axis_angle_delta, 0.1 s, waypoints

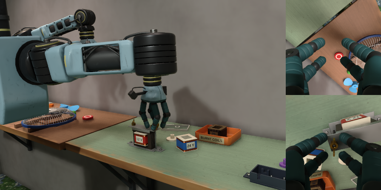R 391 -296 91, 0 0 -100, 25 97 0, 18, tips 19 -17 131, 19 17 131, -19 17 131, -19 -18 131. L 440 80 256, 0 0 -100, -79 61 0, 26, tips 19 21 131, 19 -21 131, -19 -21 131, -19 21 131. Base. Camera -332 -894 367, 73 65 -18, 65 -75 -6

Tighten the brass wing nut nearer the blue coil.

right rotation: 0.13 -0.14 0.98 0.5; gripper: 1.7; thumb: 0.0 0.3 0.0; index: 0.0 -0.2 0.0; middle: 0.0 -0.3 0.0; ring: 0.0 0.3 0.0
left position: 0.0 0.1 0.0; rotation: 0.19 0.06 -0.98 0.3; gripper: 2.7; thumb: 0.0 0.0 0.0; index: 0.0 0.0 0.0; middle: 0.0 0.0 0.0; ring: 0.0 0.0 0.0
base: 0.0 0.0 0.0
